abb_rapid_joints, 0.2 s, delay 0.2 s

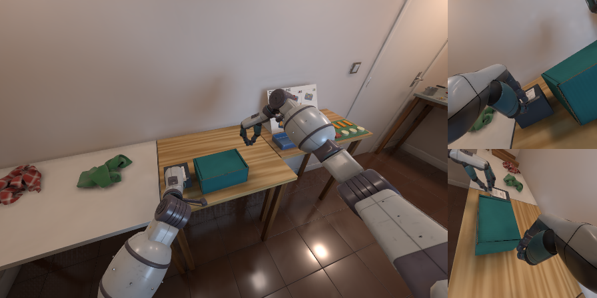R joints 65 32 -35 73 77 -84 -46, 805 -224 169, -2 -1 -100, 38 93 -2, 0, tips 21 50 153, 30 65 155, 6 63 154. L joints 17 20 -29 121 -32 -65 51, 655 131 96, 57 11 -81, -80 -17 -58, 2, tips 21 -44 154, 30 -65 155, 5 -67 155. Torso joints 550. Base. Head -7 39. Camera 138 -10 681, 77 -9 -63, -12 -99 0
T_ROB_R: MoveAbsJ [65.0,32.2,-35.4,72.6,76.6,-83.6,-46.0], vmax, fine, tool0;
T_ROB_R: g_MoveTo 0.0;
T_ROB_R: Set_thumb [21.2,49.7,153.0];
T_ROB_R: Set_index [30.0,64.6,154.9];
T_ROB_R: Set_middle [6.1,63.3,153.6];
T_ROB_L: MoveAbsJ [17.3,19.6,-29.0,121.0,-31.6,-64.6,50.6], vmax, fine, tool0;
T_ROB_L: g_MoveTo 2.0;
T_ROB_L: Set_thumb [21.4,-43.6,153.9];
T_ROB_L: Set_index [30.0,-65.1,155.5];
T_ROB_L: Set_middle [5.4,-66.9,154.8];
Set_torso [549.9];
Set_base [0.0,0.0,0.0];
Set_head [-7.0,39.0];

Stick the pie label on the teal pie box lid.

T_ROB_R: MoveAbsJ [65.1,32.2,-35.4,72.6,76.6,-83.6,-46.0], vmax, fine, tool0;
T_ROB_R: g_MoveTo 0.1;
T_ROB_R: Set_thumb [21.2,52.4,152.5];
T_ROB_R: Set_index [29.6,62.2,154.1];
T_ROB_R: Set_middle [6.0,63.3,153.5];
T_ROB_L: MoveAbsJ [17.8,19.6,-28.8,121.4,-30.8,-65.3,50.0], vmax, fine, tool0;
T_ROB_L: g_MoveTo 0.0;
T_ROB_L: Set_thumb [22.3,-55.3,150.2];
T_ROB_L: Set_index [29.8,-56.8,152.4];
T_ROB_L: Set_middle [6.5,-63.2,153.3];
Set_base [0.1,-0.1,0.0];
